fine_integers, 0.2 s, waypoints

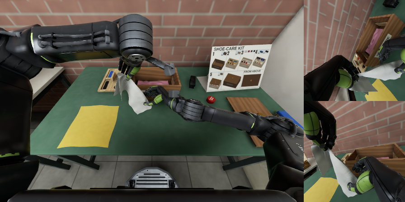R 435 26 163, 11 84 -53, 98 -1 18, 41, tips 15 20 125, 21 75 126, 4 76 126, -13 75 121, -28 76 109. L 448 95 281, 11 48 -87, -99 17 -3, 0, tips 16 -40 123, 21 -55 125, 4 -53 125, -12 -49 121, -27 -51 109. Base. Head 0 49. Camera 100 -1 527, 66 0 -75, 0 -100 0
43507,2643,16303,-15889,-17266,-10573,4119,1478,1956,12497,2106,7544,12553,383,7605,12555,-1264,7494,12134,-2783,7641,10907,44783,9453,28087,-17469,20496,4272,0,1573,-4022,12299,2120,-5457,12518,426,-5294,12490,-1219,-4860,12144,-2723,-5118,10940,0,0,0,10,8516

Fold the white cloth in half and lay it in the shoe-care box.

43365,2911,16008,-15952,-17257,-10556,3552,1516,2478,12398,2107,7340,12506,382,7496,12507,-1265,7285,12132,-2778,7443,10906,44744,9478,28044,-17468,20492,4276,0,1650,-5350,11784,2046,-4588,12195,442,-4981,12356,-1218,-4937,12142,-2703,-5212,10941,57,2,2,14,8516
